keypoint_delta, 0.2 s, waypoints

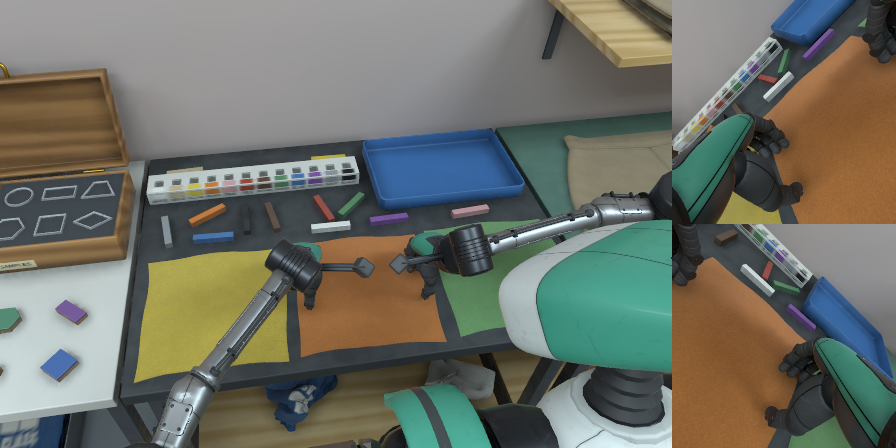R 160 775 614, -1 100 1, -24 -1 97, 48, tips 15 15 124, 21 78 125, 4 79 126, -12 79 122, -28 82 110. L -40 772 589, 0 100 1, -1 1 -100, 48, tips 15 -16 124, 21 -78 125, 4 -78 126, -12 -79 122, -28 -81 109. Base. Camera 1593, 1 72 70, 100 -1 0

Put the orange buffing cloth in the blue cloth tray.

R500501500501501496499501505t500500500i500500500m500500500r500500500l500500500 L501502500500499496500499505t500500500i500500500m500500500r500501500l500500500
